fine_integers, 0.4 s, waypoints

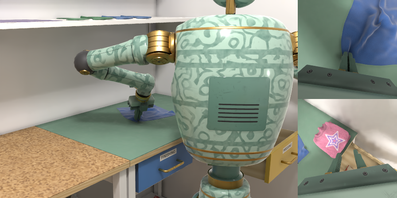R 518 -132 975, 49 9 -87, 17 -99 0, 38. L 418 351 823, 43 22 -87, 46 -89 0, 2. Base. Camera -1189 214 1312, 97 5 -24, 5 -100 0
51777,-13233,97543,-29808,-2533,-8010,3825,41847,35053,82317,-28472,-7008,-7361,237,0,0,0

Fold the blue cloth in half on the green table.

51754,-13253,97560,-29799,-2534,-8014,3825,45107,33019,82402,-28817,-6091,-7501,409,-961,-751,581
